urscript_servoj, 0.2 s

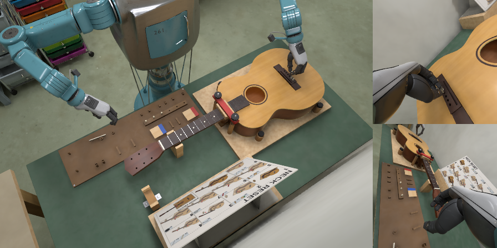R joints 118 104 -105 122 103 -63 -24, 366 -401 204, 0 0 -100, 77 64 0, 41, tips 15 19 125, 24 74 126, 6 74 125. L joints 73 71 -68 106 57 -60 39, 539 385 155, 4 4 -100, -100 0 -4, 0, tips 15 -40 124, 24 -55 125, 7 -55 125. Torso joints 317. Base. Camera 919 -389 1089, -38 24 -89, 52 85 0
servoj([2.0535, 1.8071, -1.8280, 2.1240, 1.7952, -1.0964, -0.4178]) # right
rq_move(147) # right
set_thumb([0.015, 0.019, 0.125]) # right
set_index([0.024, 0.074, 0.126]) # right
set_middle([0.006, 0.074, 0.125]) # right
servoj([1.2685, 1.2462, -1.1933, 1.8435, 0.9954, -1.0460, 0.6791]) # left
rq_move(255) # left
set_thumb([0.015, -0.040, 0.124]) # left
set_index([0.024, -0.055, 0.125]) # left
set_middle([0.007, -0.055, 0.125]) # left
set_torso([0.317])
set_base([0.000, 0.000, 0.0000])

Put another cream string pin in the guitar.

servoj([1.2588, 1.2447, -1.1975, 1.8463, 0.9745, -1.0384, 0.6895]) # left
set_thumb([0.015, -0.041, 0.124]) # left
set_index([0.023, -0.053, 0.124]) # left
set_middle([0.006, -0.053, 0.125]) # left
set_base([0.000, 0.000, -0.0001])
